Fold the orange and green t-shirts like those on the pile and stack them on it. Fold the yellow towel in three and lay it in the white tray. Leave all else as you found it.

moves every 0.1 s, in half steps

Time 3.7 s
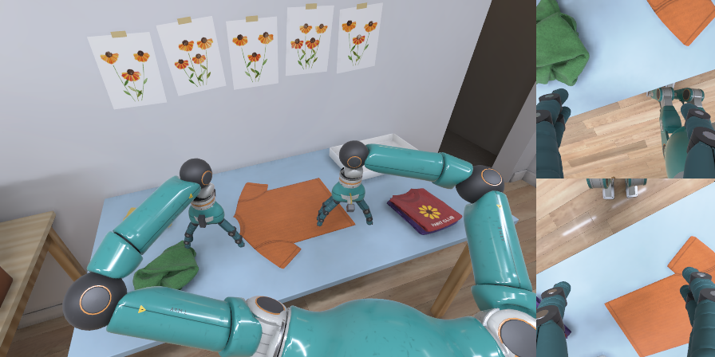C537 R551658402501600499400501509126t500425646i512574647m488574647e621612382 L455651379500600499600500492126t500575645i512426647m488426647e423609314

Rt500501500i500499500m500499500
R506502501500504500500t500504501i500497501m500497501
R519506502500510500500t500514504i500489503m500489503
R531512503500516500500t500504500i500496500m500496500
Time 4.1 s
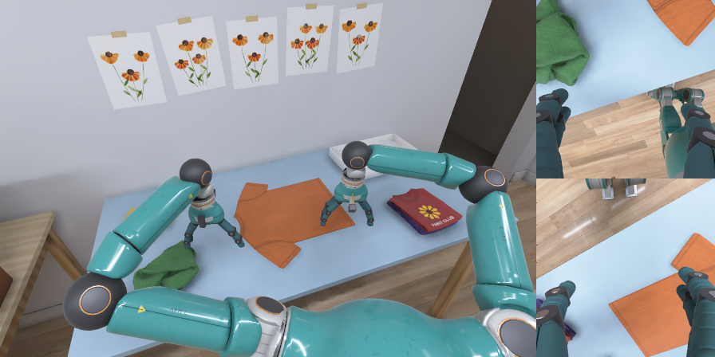C537 R553659402501600500401501514117t500433648i512567648m488567648e623612382 L455651379500600499600500492126t500575645i512426647m488426647e423609314

R544518504500520500500t500502499i500497499m500497499
R550518505500524500500t500505497i500493498m500493498
R550518505500526500500t500505500i500500499m500500499
R550520505500526500500t500512502i500492502m500492502
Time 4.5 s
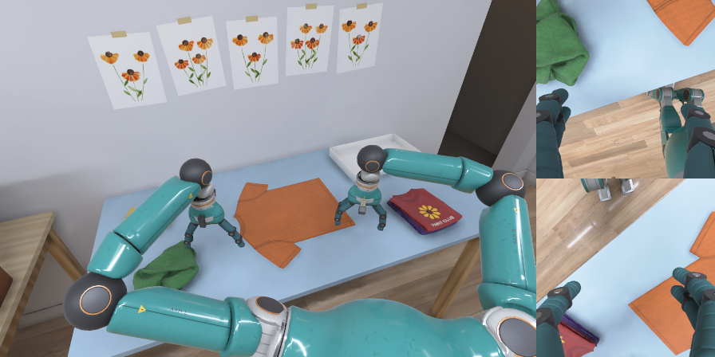C537 R563662403500600500405500530108t500437646i512562647m488562647e633614380 L455651379500600499600500492126t500575645i512426647m488426647e423609314

R550520505500526500500t500502499i500495499m500495499e549506483
R550518505500526500500t500506498i500490499m500490499e545500480
R550518505500526500500t500505499i500492499m500492499
R550518505500524500500t500507500i500489500m500489500
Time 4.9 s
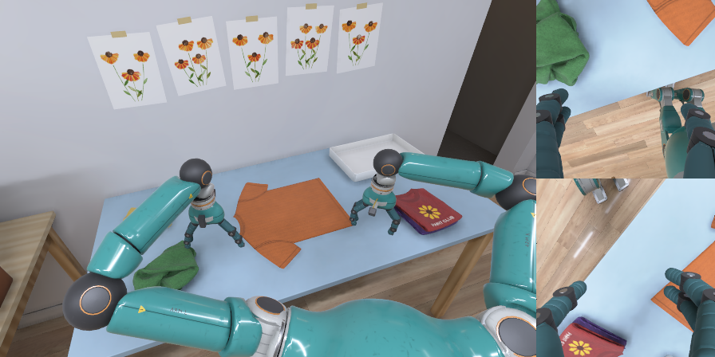C537 R574667404500600500412500548092t500445646i512554647m488554647e643615376 L455651379500600499600500492126t500575645i512426647m488426647e423609314

R550518505500524500500t500506500i500488500m500488500
R550518505500526500500t500507500i500489500m500489500
R550518503500526500500t500507500i500489500m500489500
R550518505500526500500t500507500i500488500m500488500
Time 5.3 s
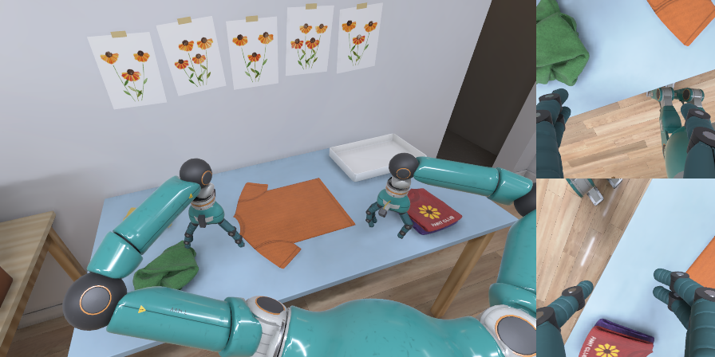C537 R586671405500600500425500566068t500454646i512539647m488539647e652618372 L455651379500600499600500492126t500575645i512426647m488426647e423609314

R550518505500526500500t500507500i500488500m500488500
R544516504500522500500t500508500i500489500m500489500
R531512503500516500500t500511500i500495500m500495500
R519508502t500512500i500496500m500496500
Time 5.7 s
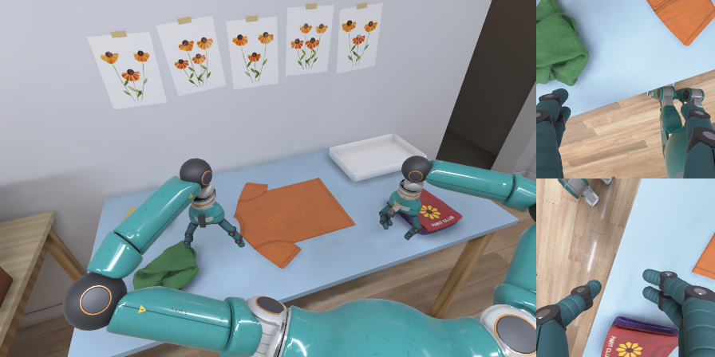C537 R595674406500600500435500576046t500465646i512528647m488528647e659620367 L455651379500600499600500492126t500575645i512426647m488426647e423609314

R508504500500502498500t500504499i500496499m500496499
Rt500512497i500489497m500489497
Rt500504500i500499500m500499500
Rt500508498i500496499m500496499
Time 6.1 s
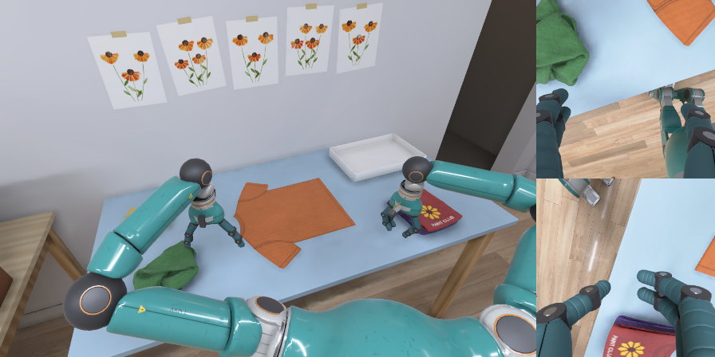C537 R595675405500600500436500577031t500474645i512522646m488522646e659621367 L455651379500600499600500492126t500575645i512426647m488426647e423609314

Rt500499501i500505501m500505501 B502498504
B508493515
R500500502 B516485530
B523479544
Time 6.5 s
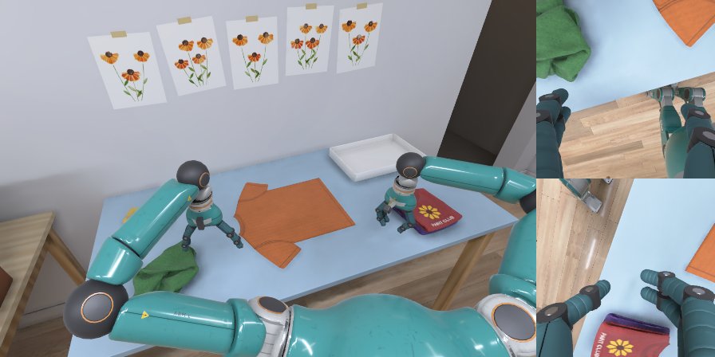C537 R592674412501600500431500572035t500473645i512525646m488525646e659620375 L454651377500600499600500498126t500575645i512426647m488426647e425609312

B529474554
B533471561
B536470565
B535470564
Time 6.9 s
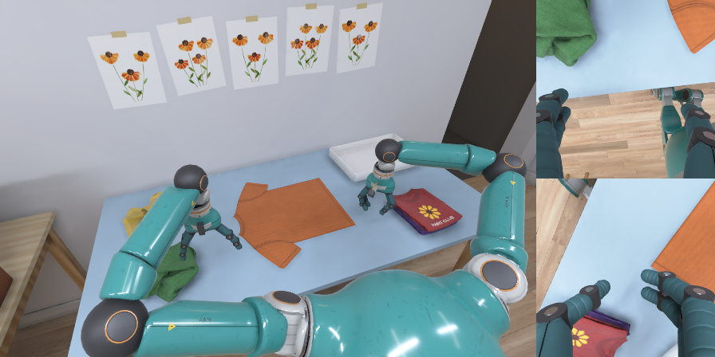C537 R583674433500600500419500558035t500473645i512526646m488526646e655620408 L454650372500600499599500517126t500575645i512426647m488426647e437609302

B532472559
B528476551
B522481541
B514488527
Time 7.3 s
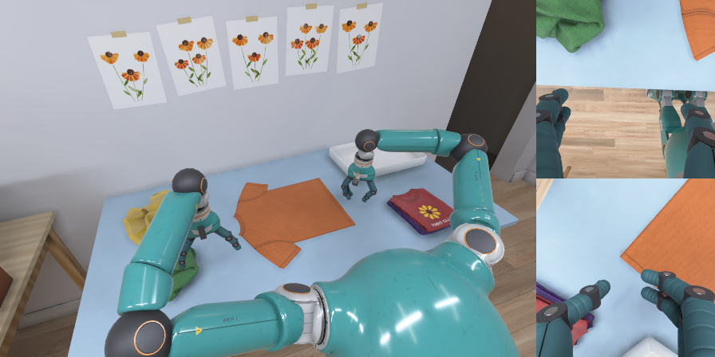C537 R573675448501600500411501545035t500473645i512526646m488526646e647620435 L454651369500600499595500531126t500575645i512426647m488426647e448609297

B506495513
hold
hold
hold
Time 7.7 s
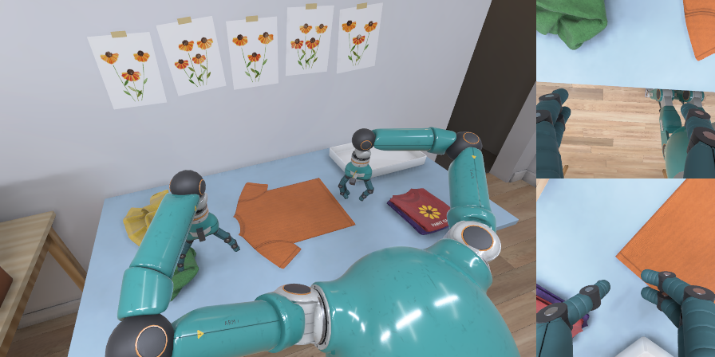C537 R571674448501600500410500544035t500473645i512526646m488526646e645620439 L453651368500600499595500532126t500575645i512426647m488426647e449609296

hold
hold
hold
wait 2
L500502502500496500500
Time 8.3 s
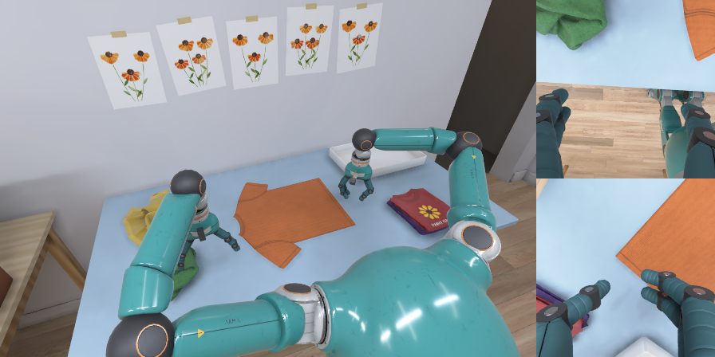C537 R571675448500600500410500544035t500473645i512526646m488526646e645620439 L453651368500600499595500533126t500575645i512426647m488426647e449609296

L501506504500492498500e493506504
L500510508502488498500e487512507
L501512512502486498500e486514509
L503514514501482496500e485514514
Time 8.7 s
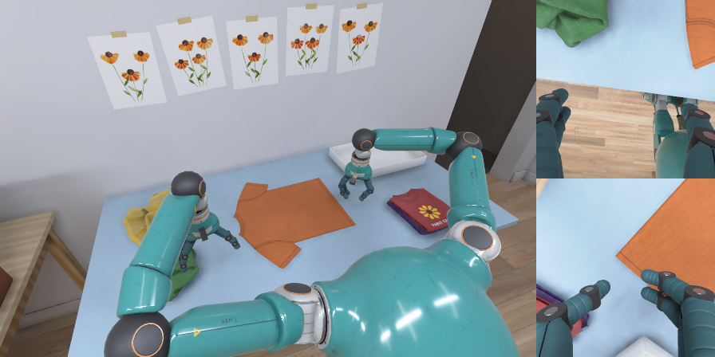C537 R571675448501600500410500544035t500473645i512526646m488526646e645621439 L454653370502600500591498542126t500575645i512426647m488426647e447611297

L504518516499476496500e479518517
L504520520499472496500e478520519
L507522523501470494500e477522524
L510524526499468494500e475524526
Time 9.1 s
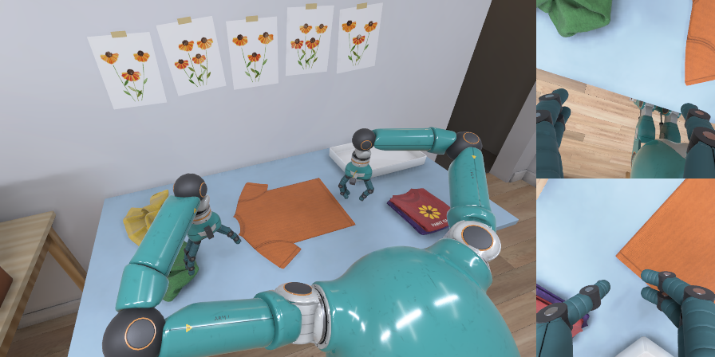C537 R571674448500600500410500544035t500473645i512526646m488526646e645620439 L455657375506600500580495560126t500575645i512426647m488426647e443615301

L513526530499466494500e475526532
L515528531499462494500e474528537
L518528535497460495500e474526541
L523530536495458495500e476526547
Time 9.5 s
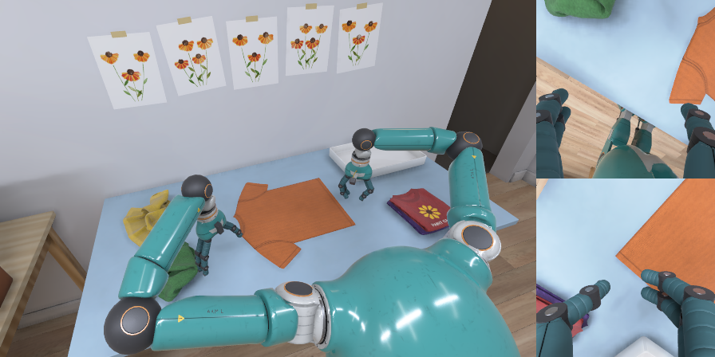C537 R571674448500600500410500544035t500473645i512526646m488526646e645620439 L458663381509600500562494578126t500575645i512426647m488426647e437621310

L527530537495458495500e476530549
L531528538495456495500
L536528539493454495500
L538528539493454497500
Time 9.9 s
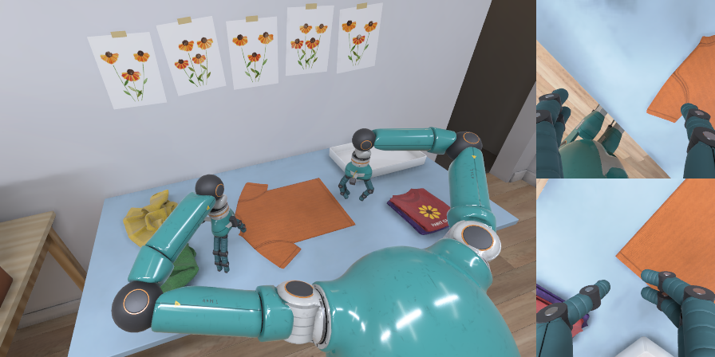C537 R571675448501600500410500544035t500473645i512526646m488526646e645620439 L466670390513599499528497596126t500575645i512426647m488426647e432627321

L542526540494456499500e489522560
L544524539494456499500e493518561
L547522536494456501500e498514564
L549522534492456502500e503510565
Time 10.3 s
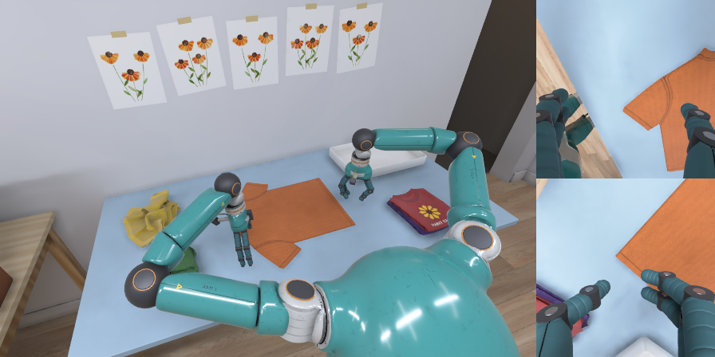C537 R571675448501600500410500544035t500473645i512526646m488526646e645620439 L475675398512599498499502600126t500575645i512426647m488426647e431632335

L550520532494456501500
L550518530495458503500
L551516525495460505500
L549516524495462505500e513504559
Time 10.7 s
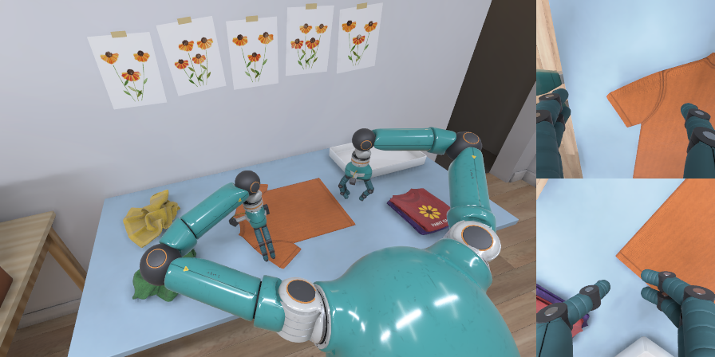C537 R571675448501600500410500544035t500473645i512526646m488526646e645621439 L487680405509600497465506593126t500575645i512426647m488426647e432634350

L548514522497464505500e516494552
L545512518499466506500
L542510515499468506500
L540510513499470504500
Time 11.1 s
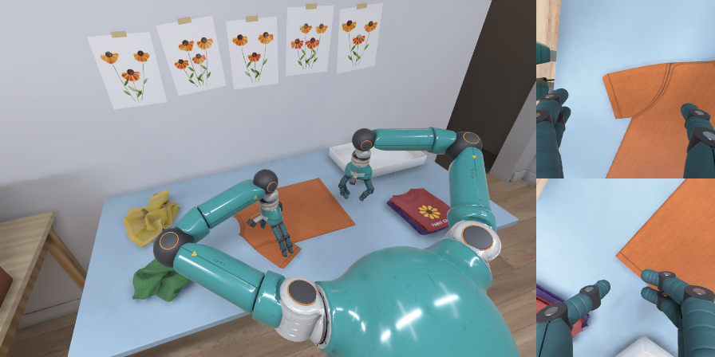C537 R571675448501600500410500544035t500473645i512526646m488526646e645620439 L497682409505600498442505581126t500575645i512426647m488426647e436634362

L537508510501474504500
L532508507501476504500e520492532
L528508506501480504500
L524506505501484504500
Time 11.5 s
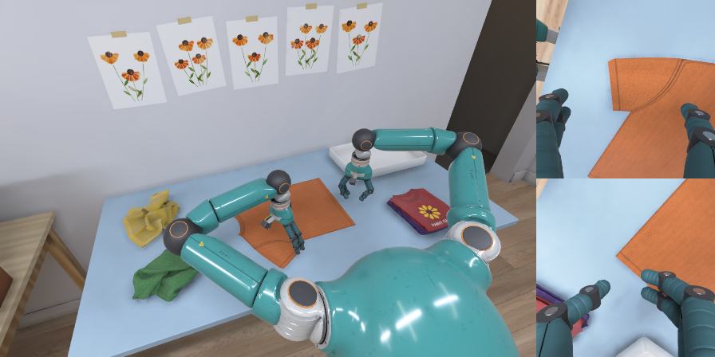C537 R571675448501600500410501544035t500473645i512526646m488526646e645621439 L503684410502600499430502571126t500575645i512426647m488426647e440633369

L517504504501486504500
L513504503500488502500
L511502502
L506500501500498500500
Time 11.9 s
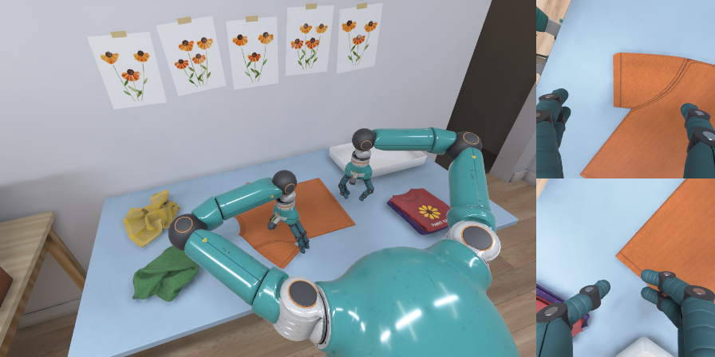C537 R571675448500600500410500544035t500473645i512526646m488526646e645621439 L506685411500600500424500565126t500575645i512426647m488426647e443633373

L502500502
hold
hold
R500502500 Lt500499500i500501500m500501500
R500508500 L498504500t500491500i500509500m500509500
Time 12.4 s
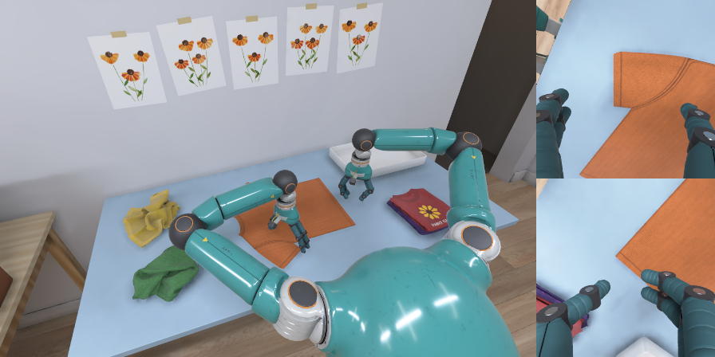C537 R571675448500600500410500544035t500473645i512526646m488526646e645621439 L506685411500600500424500565126t500574646i512427647m488427647e443633373

R498516500 L498512498t500488500i500512500m500512500
R498524500 L498518498t500489500i500511500m500511500
R498532500 L496522499t500492500i500511500m500511500
R498534500 L496522499t500494500i500511500m500511500
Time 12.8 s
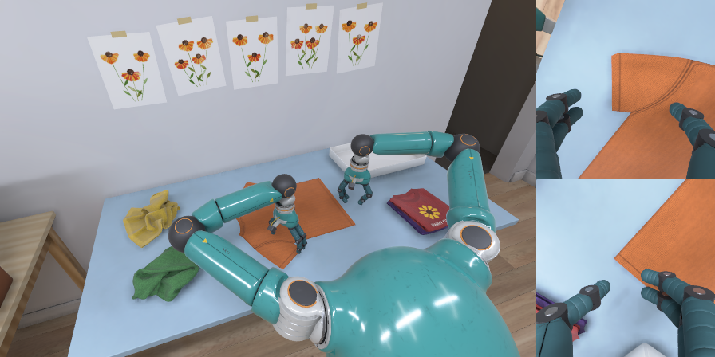C537 R571681448501600500410501544035t500473645i512526646m488526646e645623440 L506689411500600500424500565101t500560646i512442647m488442647e442634373

R498534502 L496524499t500494500i500511500m500511500
R498534502 L496524499t500494500i500511500m500511500
R496536501500502500500 L496524499t500493500i500511500m500511500
R498536500 L496522501502498500500t500492500i500511500m500511500e497500495
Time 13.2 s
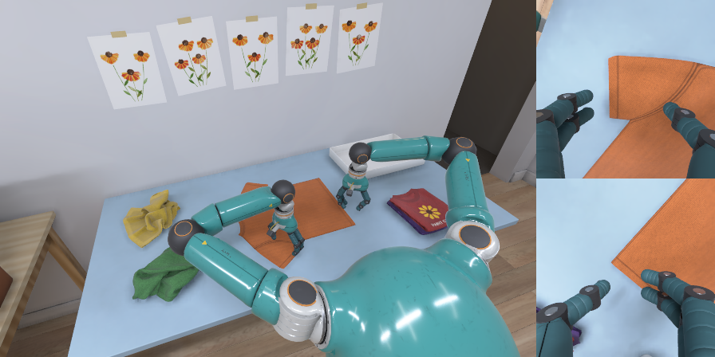C537 R570688449501600500411501545035t500473645i512526646m488526646e645626441 L505694411500600500424500565079t500553646i512456647m488456647e441637372

R498534500 L496522501t500492500i500511500m500511500e497500495
R498534500e497508503 L496522499t500491500i500512500m500512500e496510501
R498534500 L496524499t500491500i500512500m500512500e498516500
R497534503 L496524499t500491500i500505500m500505500e500510500
